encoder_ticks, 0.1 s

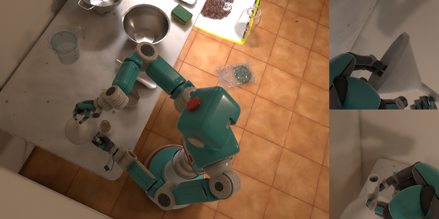R joints 110 70 -86 119 53 -74 121, 424 -216 266, 56 42 -71, 59 -80 0, 5, tips 10 20 82, 10 41 82, 4 29 41, -7 27 37, -15 27 34. L joints 51 -3 -75 68 69 26 151, 399 -173 181, 34 -45 82, -48 67 57, 32, tips 10 -10 82, 16 -52 83, 4 -52 83, -6 -27 44, -14 -26 39. Torso joints 280. Camera 392 133 1235, -25 -28 -93, -92 36 14
3298,2850,1065,3406,2652,1209,3429,5,10,20,82,10,41,82,4,29,41,-7,27,37,-15,27,34,2631,2016,1197,2820,2838,2338,3768,32,10,-10,82,16,-52,83,4,-52,83,-6,-27,44,-14,-26,39,280

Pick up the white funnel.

3298,2850,1065,3406,2652,1209,3429,0,11,34,77,12,28,78,4,29,41,-7,27,38,-14,27,35,2631,2016,1197,2819,2838,2339,3769,30,10,-12,82,16,-49,83,4,-49,83,-6,-27,43,-14,-26,39,280
